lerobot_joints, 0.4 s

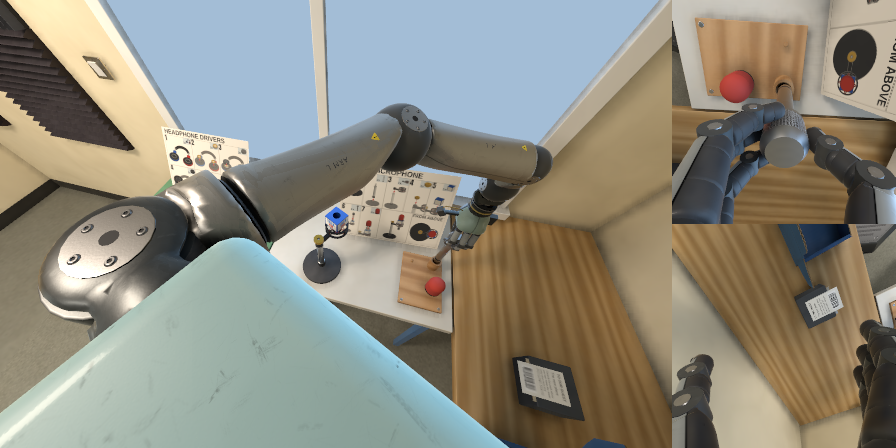R joints -3 130 -6 105 -69 35 21, 408 -536 473, 0 0 -100, 0 100 0, 126, tips 0 -75 145, 23 74 147, 0 74 147, -23 74 147. L joints 90 -7 -115 47 -71 16 -10, 626 -22 220, 0 0 -100, 93 37 0, 34, tips 0 27 145, 23 -8 147, 0 -25 147, -23 -12 146. Torso joints 883. Base. Head 38 55. Camera 113 41 819, 45 36 -82, 62 -78 0
{"right_j1.pos": -2.8, "right_j2.pos": 129.5, "right_j3.pos": -5.9, "right_j4.pos": 105.2, "right_j5.pos": -69.0, "right_j6.pos": 35.4, "right_j7.pos": 20.8, "right_grip.pos": 100, "right_thumb_x.pos": 0.0, "right_thumb_y.pos": -75.3, "right_thumb_z.pos": 145.1, "right_index_x.pos": 23.0, "right_index_y.pos": 73.6, "right_index_z.pos": 146.7, "right_middle_x.pos": 0.0, "right_middle_y.pos": 73.6, "right_middle_z.pos": 146.7, "right_ring_x.pos": -23.0, "right_ring_y.pos": 73.6, "right_ring_z.pos": 146.7, "left_j1.pos": 90.3, "left_j2.pos": -7.5, "left_j3.pos": -114.8, "left_j4.pos": 47.3, "left_j5.pos": -71.1, "left_j6.pos": 16.4, "left_j7.pos": -10.4, "left_grip.pos": 27, "left_thumb_x.pos": 0.0, "left_thumb_y.pos": 27.0, "left_thumb_z.pos": 144.5, "left_index_x.pos": 23.0, "left_index_y.pos": -8.5, "left_index_z.pos": 146.6, "left_middle_x.pos": 0.0, "left_middle_y.pos": -25.0, "left_middle_z.pos": 146.7, "left_ring_x.pos": -23.0, "left_ring_y.pos": -12.0, "left_ring_z.pos": 146.2, "t1.pos": 883.3, "forward.pos": 0.0, "left.pos": 0.0, "turn_left.pos": 0.0, "pan.pos": 38.3, "tilt.pos": 54.9}

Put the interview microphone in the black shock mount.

{"right_j1.pos": -2.7, "right_j2.pos": 129.6, "right_j3.pos": -5.9, "right_j4.pos": 105.3, "right_j5.pos": -69.0, "right_j6.pos": 35.4, "right_j7.pos": 20.9, "right_grip.pos": 100, "right_thumb_x.pos": 0.0, "right_thumb_y.pos": -75.3, "right_thumb_z.pos": 145.1, "right_index_x.pos": 23.0, "right_index_y.pos": 73.6, "right_index_z.pos": 146.8, "right_middle_x.pos": 0.0, "right_middle_y.pos": 73.6, "right_middle_z.pos": 146.8, "right_ring_x.pos": -23.0, "right_ring_y.pos": 73.6, "right_ring_z.pos": 146.8, "left_j1.pos": 104.3, "left_j2.pos": 5.3, "left_j3.pos": -114.6, "left_j4.pos": 72.0, "left_j5.pos": -72.0, "left_j6.pos": 20.4, "left_j7.pos": -1.0, "left_grip.pos": 15, "left_thumb_x.pos": 0.0, "left_thumb_y.pos": 6.2, "left_thumb_z.pos": 137.5, "left_index_x.pos": 23.0, "left_index_y.pos": 2.5, "left_index_z.pos": 141.7, "left_middle_x.pos": 0.0, "left_middle_y.pos": -12.9, "left_middle_z.pos": 143.6, "left_ring_x.pos": -23.0, "left_ring_y.pos": -2.0, "left_ring_z.pos": 142.2, "t1.pos": 883.2, "forward.pos": 0.0, "left.pos": 0.1, "turn_left.pos": 0.0, "pan.pos": 38.1, "tilt.pos": 54.9}
